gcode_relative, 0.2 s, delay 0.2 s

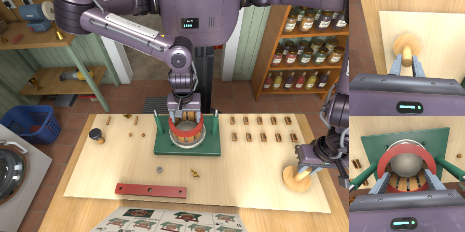R 404 -53 143, 0 0 -100, -1 -100 0, 83. L 579 334 105, 0 0 -100, -7 -100 0, 23. Base. Camera 832 -1 728, -60 -13 -79, -7 99 -11

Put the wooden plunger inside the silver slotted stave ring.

T1 G91 G1 X-0.3 Y-0.7 Z0.1 A-0.1 B0.0 C0.0 S70.5
T2 G91 G1 X0.0 Y0.0 Z0.0 A0.0 B0.0 C0.0 S0.0
